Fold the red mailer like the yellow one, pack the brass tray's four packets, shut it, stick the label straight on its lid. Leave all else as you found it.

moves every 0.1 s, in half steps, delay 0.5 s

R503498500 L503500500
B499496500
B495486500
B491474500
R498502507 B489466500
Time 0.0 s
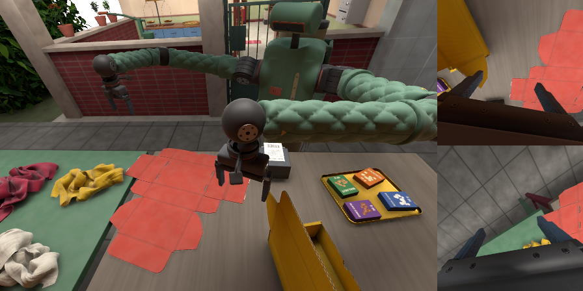C540 R374614464500600500589500454110e406583584 L507607332500600500411500546110e630571354

B488464500
B489467500
B493478499
B496489500
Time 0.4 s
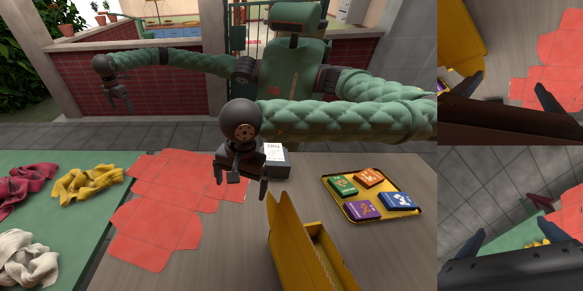C540 R372614467500600500589500454110e404583586 L504608335500600500411500546110e628571356

B494493502
B487487507
B479478512
B472470517
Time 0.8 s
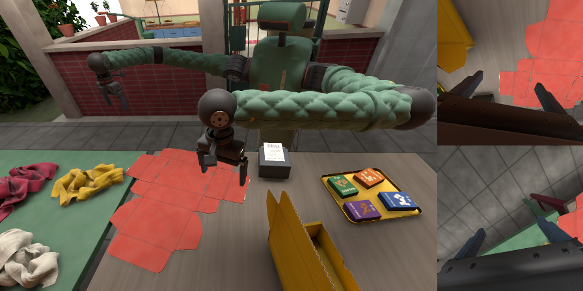C540 R361615478500600500589499454110e393583596 L493607346500600500411500546110e617571366

B466464520
B461459523
B456454526
B454451528
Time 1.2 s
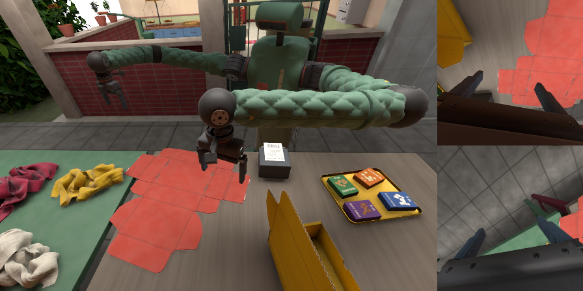C540 R359614481500600500590500456110e388584601 L495607351500600500410500544110e617570376

B454450528
B454450527
B456453525
B460457524
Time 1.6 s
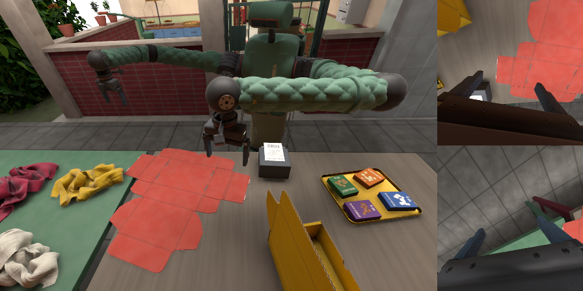C540 R356614488500600500592500462110e377583611 L499607368500600500408500538110e620571400

B465463521
B471470517
B478477512
B487486507
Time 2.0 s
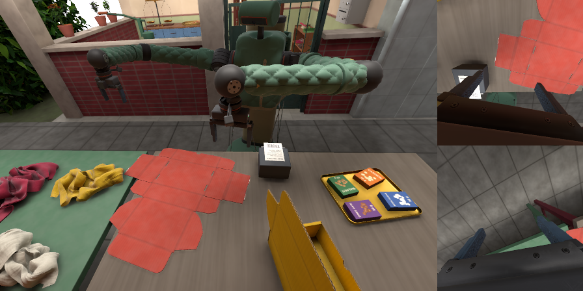C540 R352614496500600500595500468110e366583618 L503607386500600500405500532110e621571423

hold
hold
R504500496500498500500 L503502497500502500500
R513504475497490503500e500488476 L498508489500516500500
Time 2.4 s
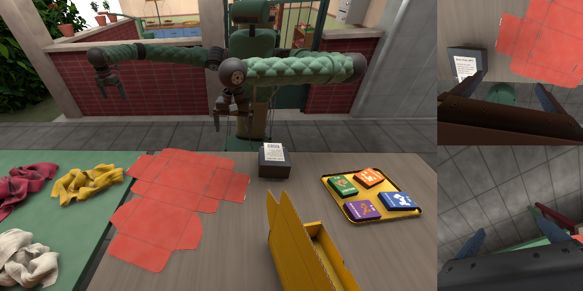C540 R348614502500600500596500474110e354583625 L505607401500600500404500526110e621571446

R524510446497478506500e500478452 L493518474500530500500
R535516420497470508500e502462431 L492530456500544500500
R542520403495464510460 L490536444500554500460
R543518402494462511460 L490538441499558501460
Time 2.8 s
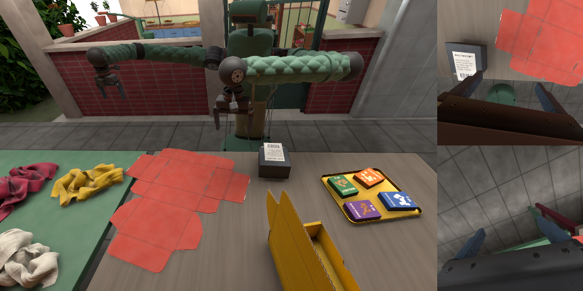C540 R347614503500600500597500475110e352583626 L506608403500600500403500526110e621571451

R545518400494462511460 L487538441499558501460
R543518402492462510460e514460411 L489538443499558501460e454522493
R545518397492460510460e519460407 L487536441500560500460
R543518402492462510460e520468409 L489536443500558500460
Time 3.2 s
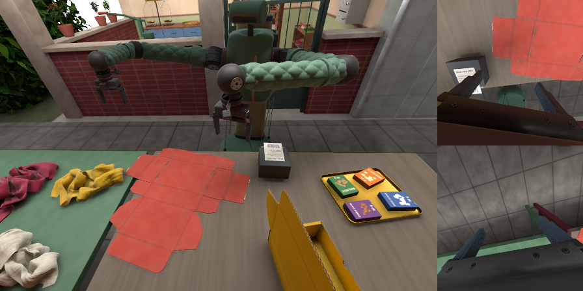C540 R352617490496600498600503491110e352579618 L504612396501600500412500548110e617573450

R545520400495462510462e523474406 L490538441499558501462
R543518399495462510500e524482405 L490538441499558501500
R543518399492462510500e527488405 L490538441497558500500
R542518400492462510500e529492409 L487540444497558500500
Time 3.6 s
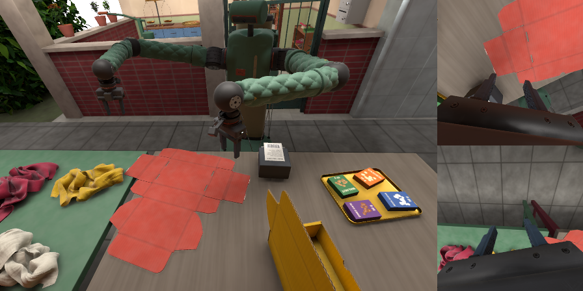C540 R361621469491599492598511518048e354570601 L501620383500600501440500580048e609579449

R543518402492462510500e531494410 L487544444499558501500
R545518400494464511500e536496408 L489552443500556500500
R545518400494464511500e537506407 L491564446500554500500
R545518397492462510500e540510407 L493564463497538500500
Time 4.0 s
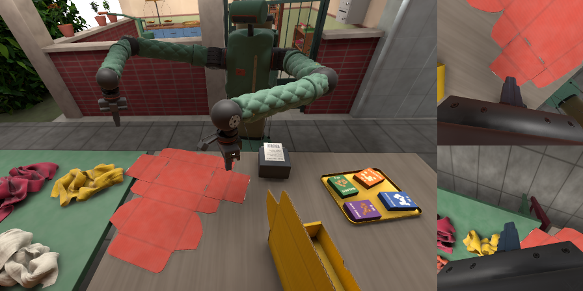C540 R370625447487598486588518544000e359564582 L498628371500600501478499598000e599583448

R543516399492462510500e541512411 L498554483497518500500
R545516400492462510500e544516412 L503532497
R546520402494462511500e547520412 L503510500499502501500
R541534406495464510500e548530413
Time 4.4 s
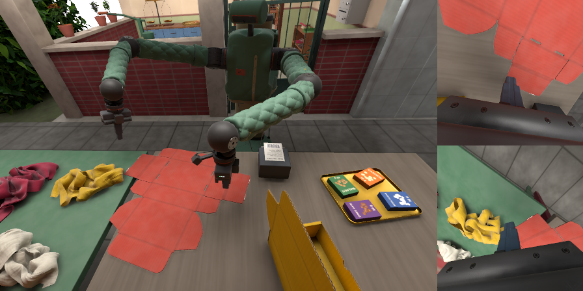C540 R379630426485596478572526565000e365563564 L495638358500600501520499598000e585589448

R535544417494468508500e543536423
R525552445494478505500
R514548474497490503500
R503528494
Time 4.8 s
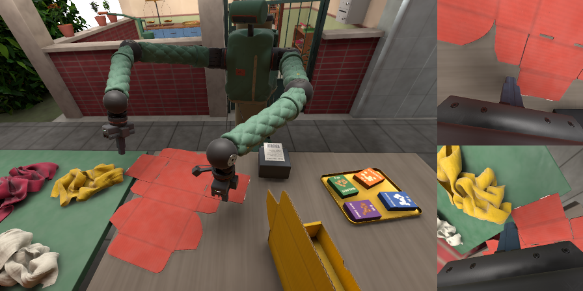C540 R388634404486594470549533581000e373564547 L495647354500600501532499595000e578594449

hold
R501498501499500501500
hold
hold
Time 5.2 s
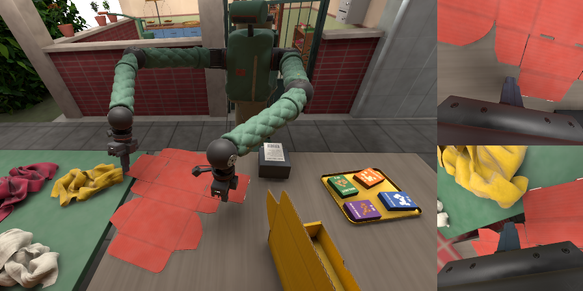C540 R394644390488593465531537588000e381570533 L494648354500600500533500594000e578594449

hold
R501498504 L504500504
hold
R503498503 L504498504
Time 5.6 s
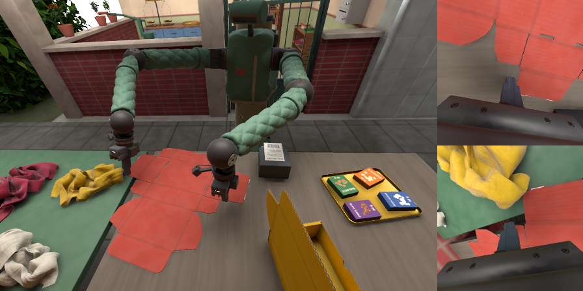C540 R394646389488593464530538588000e381572531 L495647354500600500533500595000e578594449

hold
hold
hold
R501524501 L501526501
R503548503e505524485 L501550501
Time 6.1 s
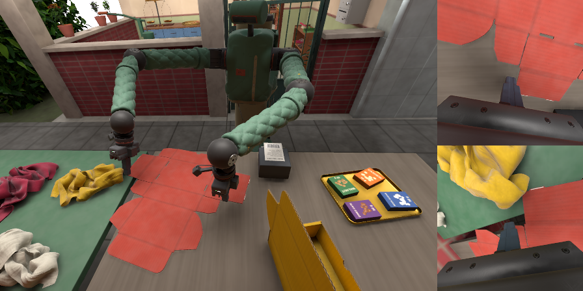C540 R394646389488593464530538588000e381572532 L495648355500600500533500595000e579594449

R501558504e504528486 L501560504
R504544507e503520489 L504544510
R508522515500496500500 L512522525499496501500
R513504518500490500500 L518508541500492500500
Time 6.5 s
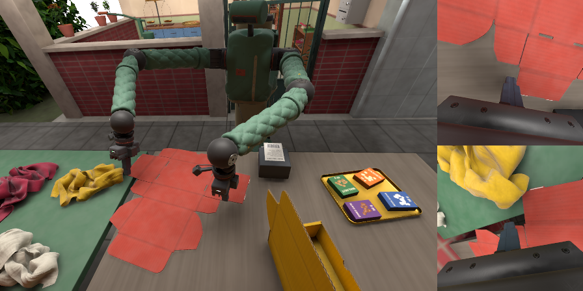C540 R394647389488593464530538588000e381573532 L495649355500600500533500595000e579595449

R516502523500486500500 L523506552500490500500
R517502525500484500500 L524506556501490499500
R516502523501486499500 L524506559503490500500e561504496
R513502518501488499500 L523506561503490500500e555502498
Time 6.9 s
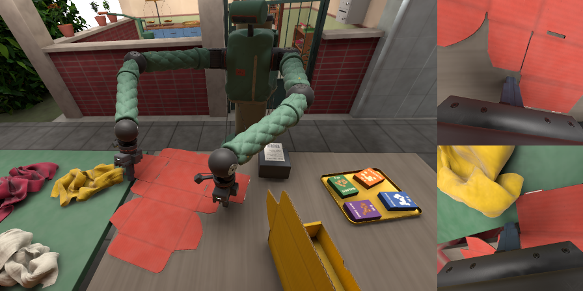C540 R394657390488593464530538588000e381576531 L495658356500600500532500595000e580599449

R508500512 L521506553501490499500e545504499
R503496506 L519502545501492499500e537504502
R501476501 L513478526e517492501
R503452503501500501500 L504448510500500500526e503474503
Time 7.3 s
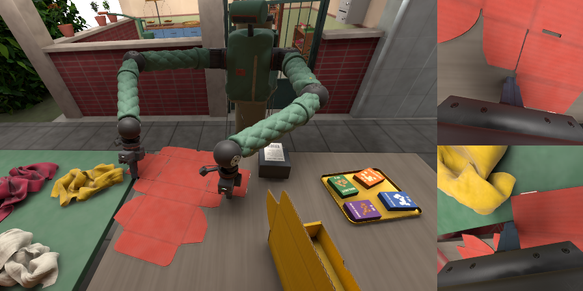C540 R397657394491593463521538590000e378576535 L499657366500600499526501597000e594600447

R507436529508500500500 L494418514491500502500
R514436560516500497500e493464522 L490416531480500505500
R520444585520500495500 L481444560464500508500
R522460596523500495500 L476486584453500510500
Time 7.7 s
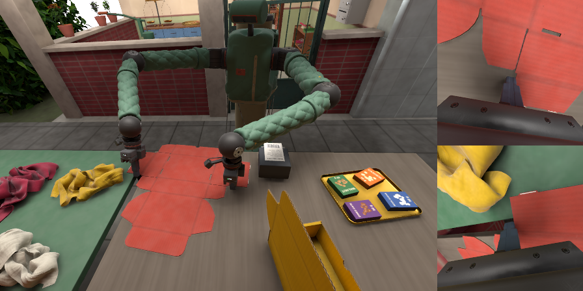C540 R398657396493593463518537591000e376576537 L503657376500600500519500598000e606599447

R522470604526500496500e481482542 L470508598447500510500
R522468604526500496500e484478539 L470506598447500510500
R523468603526500496500e484482539 L471506599447500510500
R522470602524500494500e484486539 L472506601446500511500
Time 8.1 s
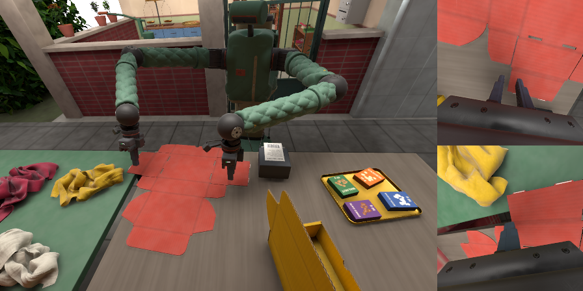C540 R400644404494595470518531593000e375571541 L501642380498599490519510598026e611591447

R518474586520500495500e487490533 L470504600446502511500
R515480564516500497500e492494521 L471504599448500512500
R510490534510500499500 L473504598448500512500
R504496513 L474504602447500510500
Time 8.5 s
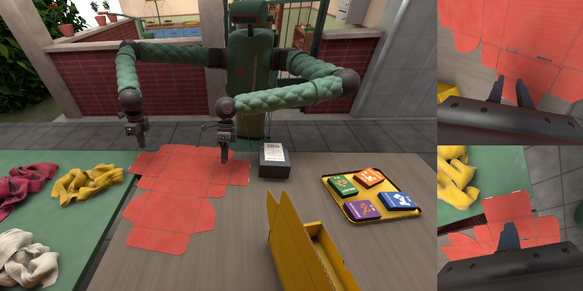C540 R404637425497599486519514597000e371565551 L495643399492588453517547586026e622587449

R503500503 L472504603444500510500
L470508598444500510500
L464532576446500511500e390534497
L459558550447500510500e385548501
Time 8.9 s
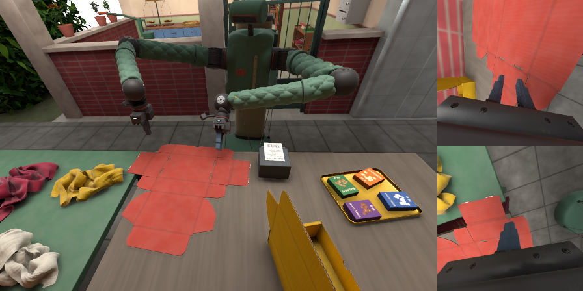C540 R407632441500600499519501598000e367562560 L488644423485559421511581558026e618586448

L466562522459500508500e408550505
Re502508493 L476554509473500506500e433540507
L489528499487498504500
hold
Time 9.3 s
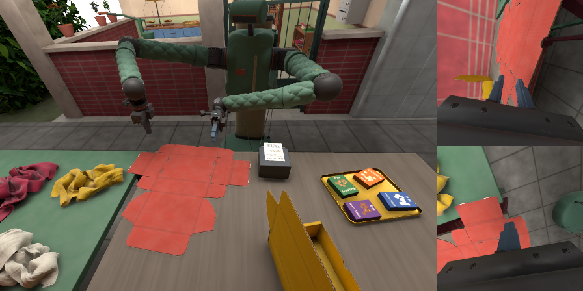C540 R407632441500600500519500598000e367562560 L482645441481527406505596526026e605589447

L503502500
hold
hold
L501500501
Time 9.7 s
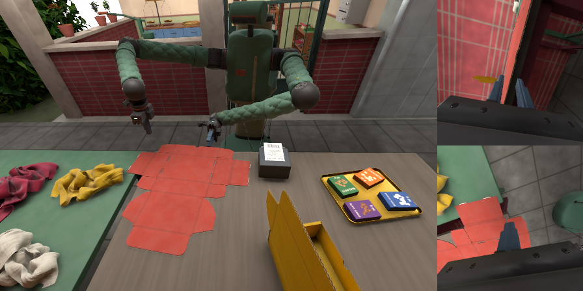C540 R407632441500600500519500598000e367563560 L475657445481501402500600501026e585598448

hold
R503500500
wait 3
L501500486
L499500472
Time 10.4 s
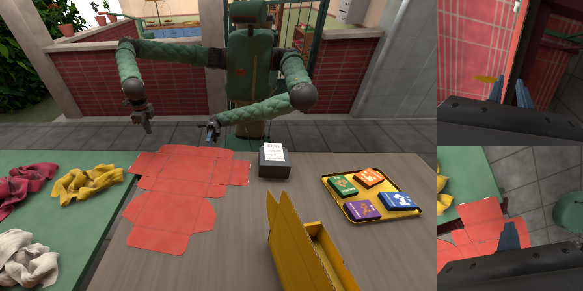C540 R407632441500600500519500598000e367563560 L475657445481500402500600500026e584599448

L496500463499502499500
L495500462
L495500462e507494499
L496500469499500501474e504494499
L498498483
